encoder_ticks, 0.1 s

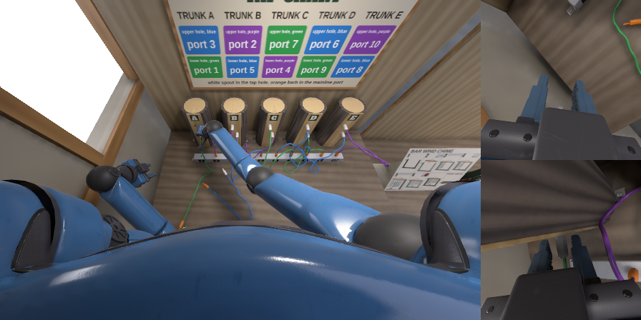R joints -35 38 50 9 -50 39, 640 214 1010, 44 45 -78, 0 -86 -50, 30. L joints 42 -9 141 20 -108 -90, 369 381 1122, 49 1 -87, -74 -53 -42, 36. Torso joints 831. Base. Head 0 62. Camera 94 0 1738, 47 0 -88, 0 -100 0
1645,2479,2618,2146,1483,2493,30,2530,1951,3649,2278,819,1027,36,831,0,0,2048,2048,2753

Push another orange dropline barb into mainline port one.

1645,2475,2627,2146,1477,2494,34,2530,1951,3648,2278,819,1027,36,831,0,0,2048,2048,2752
